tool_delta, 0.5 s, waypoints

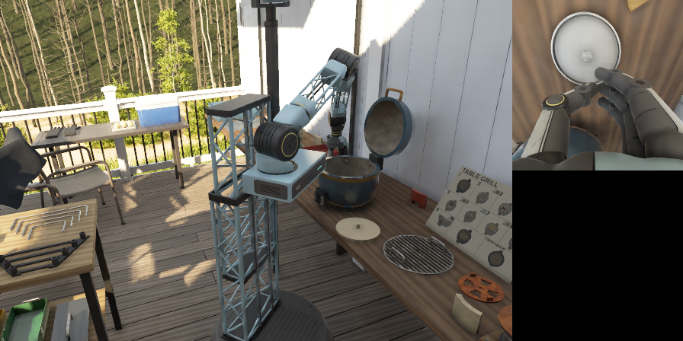R 434 807 1986, 6 100 2, 96 -6 29, 0, tips 0 -10 175, 30 3 177, 0 10 179, -30 12 177. Base. Camera 894, -2 38 92, 100 5 0

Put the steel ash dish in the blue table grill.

R524501487500499523535t500477501i500526502m500521500r500518501 B500500500
